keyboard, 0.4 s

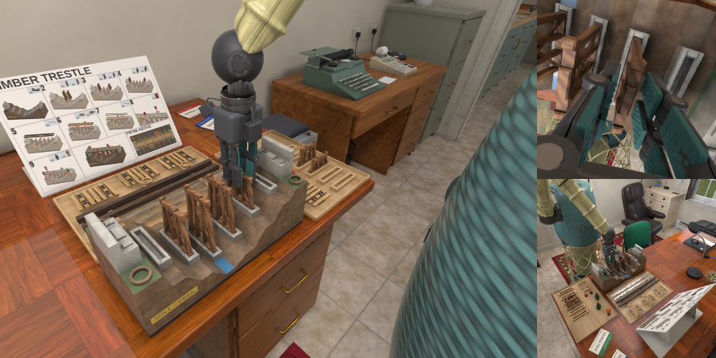R -46 363 529, 0 100 0, 69 0 72, 24. Base. Camera 525, 3 58 81, 100 -4 0

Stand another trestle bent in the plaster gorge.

> d1 r21 w1 q1
